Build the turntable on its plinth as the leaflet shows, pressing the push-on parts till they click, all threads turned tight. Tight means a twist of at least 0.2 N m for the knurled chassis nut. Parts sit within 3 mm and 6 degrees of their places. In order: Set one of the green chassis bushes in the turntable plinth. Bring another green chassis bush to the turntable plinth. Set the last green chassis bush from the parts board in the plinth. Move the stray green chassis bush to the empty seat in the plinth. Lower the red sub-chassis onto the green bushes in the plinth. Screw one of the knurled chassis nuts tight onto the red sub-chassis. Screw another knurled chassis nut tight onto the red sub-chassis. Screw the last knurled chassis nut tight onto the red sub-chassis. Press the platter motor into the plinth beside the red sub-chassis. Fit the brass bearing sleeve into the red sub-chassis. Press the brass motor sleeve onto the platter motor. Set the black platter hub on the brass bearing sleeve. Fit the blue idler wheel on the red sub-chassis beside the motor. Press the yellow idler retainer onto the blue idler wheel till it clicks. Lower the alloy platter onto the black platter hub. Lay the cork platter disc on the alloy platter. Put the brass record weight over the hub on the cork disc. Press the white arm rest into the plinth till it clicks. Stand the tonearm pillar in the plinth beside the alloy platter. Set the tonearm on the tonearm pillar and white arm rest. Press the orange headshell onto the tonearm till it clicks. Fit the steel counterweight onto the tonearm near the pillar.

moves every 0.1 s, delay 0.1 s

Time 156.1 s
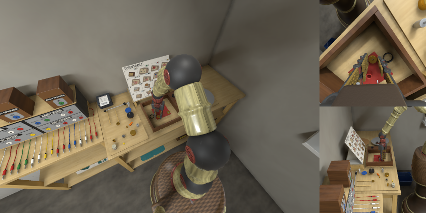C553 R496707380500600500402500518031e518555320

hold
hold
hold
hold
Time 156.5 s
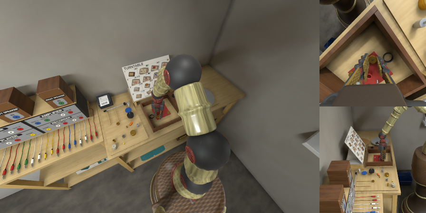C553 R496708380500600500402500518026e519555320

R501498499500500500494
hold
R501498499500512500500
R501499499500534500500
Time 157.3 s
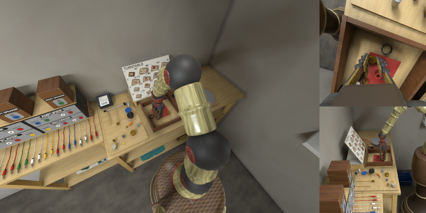C553 R496708380500600500441500581025e518555320

R501499499500555499500
R501499499500555499500
R501499499501555500500
R501499499501555500500
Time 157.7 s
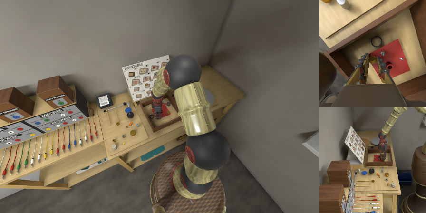C553 R497708380501600500519500598025e518555320

R501499499500555500500
R500499499500555500500
R500499499500555500500
R500499499500555500500
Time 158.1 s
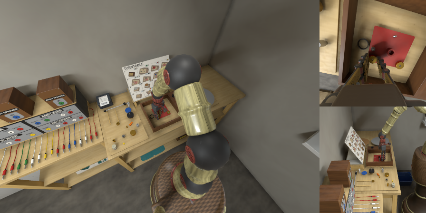C553 R496708380501600500585500552025e518555320

R500499499500543500500
R500499499500521500500
hold
hold
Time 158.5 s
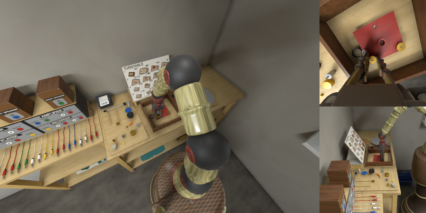C553 R496708380500600499600500505025e518555321

R500499499500500500510
R500499499500500499506
hold
R500499499500499500500
hold
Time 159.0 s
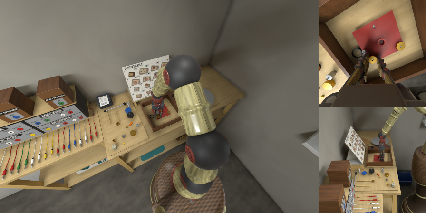C553 R496708380501600499600499504029e518556321

hold
R501498500501496500500
R501498500500477500500
R501498499500456500500
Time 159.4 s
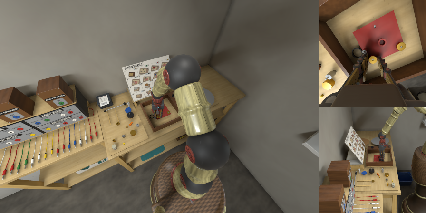C553 R496708380501600500599499512031e518555321

R501498499500447501500
R501498499500445501500
R501499500500445500500
R501499500500445500500
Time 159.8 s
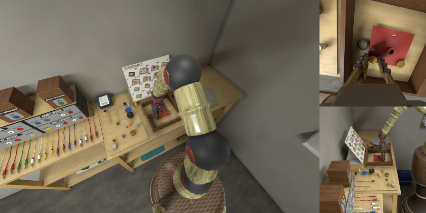C553 R496708380501600500562499579031e518555320

R501499499500445500500
R501498499500445500500
R501498499500445500500
R501498499499445500500
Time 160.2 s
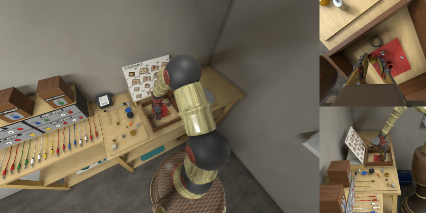C553 R496708380501600501483499599031e518555320

R501499499499445500500
R501499500500445501500
R501498500500445501500
R501498499500449500500
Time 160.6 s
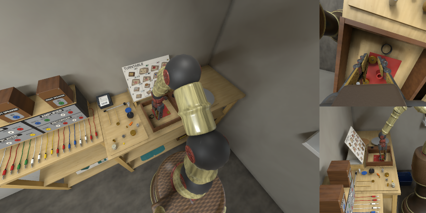C553 R496708380500600500416500554031e518555320

R501498499500468500500
hold
hold
hold
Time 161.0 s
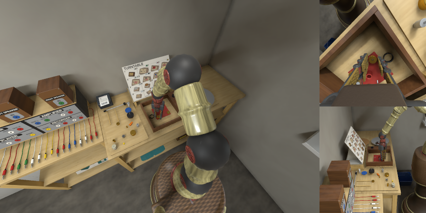C553 R496708380500600500402500519031e518555320

R501499499500500500490
hold
hold
hold
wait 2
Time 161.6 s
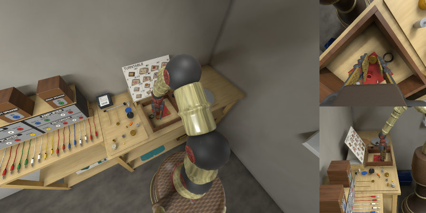C553 R496708380500600500402500519026e518555320

hold
hold
R501498499500500501494
hold
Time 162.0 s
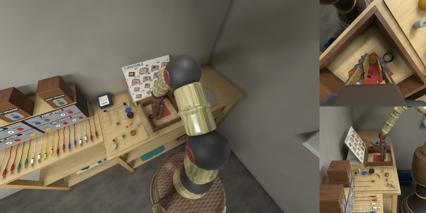C553 R496708380500600500402500518025e518555320

R501498499500512500500
R501498499500534500500
R501498499500550500500
R501498499500555500500
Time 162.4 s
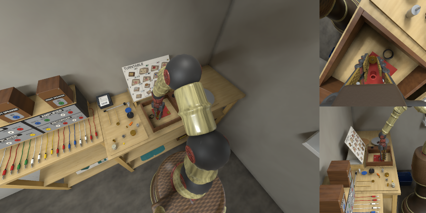C553 R496708380500600500419500559025e519555320

R501498499500555499500
R501498499500555499500
R501498499500555500500
R501498499500555500500
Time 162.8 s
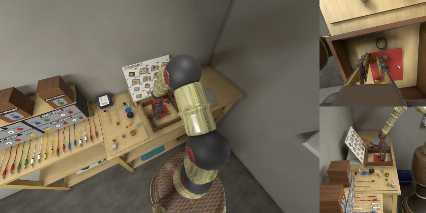C553 R497708380500600500489500599025e518555320

R501498499500555500500
R501498499501555500500
R501498499501555499500
R501498499500555499500
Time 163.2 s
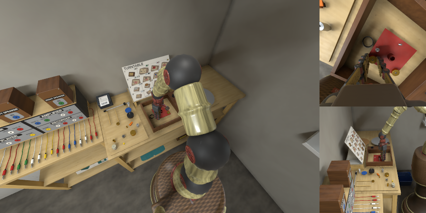C553 R496708380501600500566499576025e518555320

R501499499500555500500
R501499499501555500500
R501499499500543500500
R501499499500521500500
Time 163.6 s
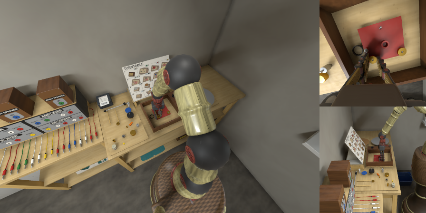C553 R496708380501600500600499510025e518555321

hold
hold
R501499499500500500510
R501499499500500500506
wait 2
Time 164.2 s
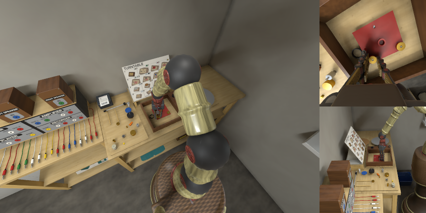C553 R496708380501600500600499505025e518555321

hold
hold
R500498500500496500500
R500498500500477500500
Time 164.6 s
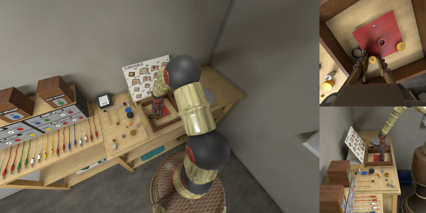C553 R497708380501600500600499506031e518556321

R501498499500456500500
R501498499500447501500
R501498499500445501500
R501498500500445500500
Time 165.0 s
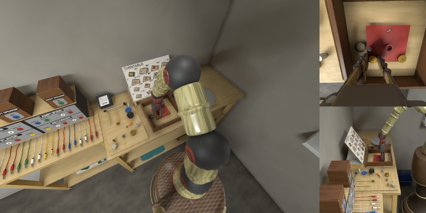C553 R496708380501600500577500564031e518555320

R501499500500445500500
R501499499500445500500
R501498499500445500500
R501498499500445500500
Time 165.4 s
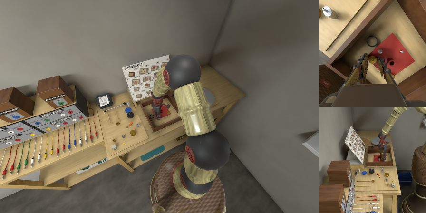C553 R496708380501600501504499600031e518555320

R501499499499445501500
R501499499499445501500
R501498500500445500500
R501498499500445500500
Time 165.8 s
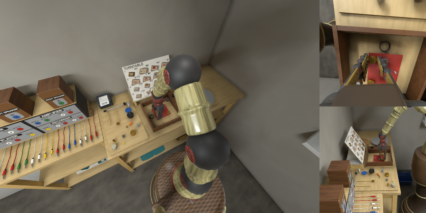C553 R496708380500600500429500571031e518555320

R501498499500449501500
R501498499500468501500
hold
R501499499500498500500
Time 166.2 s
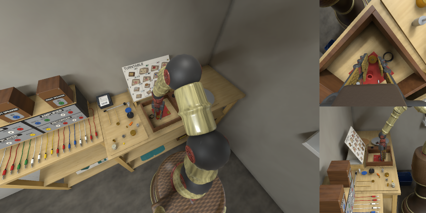C553 R496708380500600500402500519031e519555320

hold
hold
R501498500500501500490
hold
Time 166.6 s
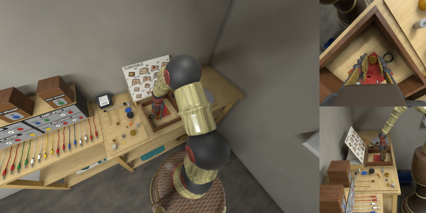C553 R496708380500600500402500518031e519555321

hold
R501499499
hold
hold
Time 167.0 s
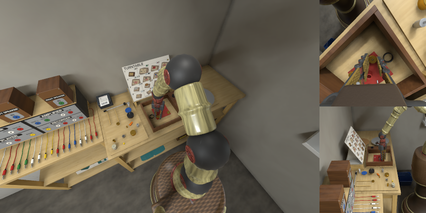C553 R496708380500600500402500519026e519555321

R501499499500500500494
hold
R501499499500503500500
R501499499500523500500
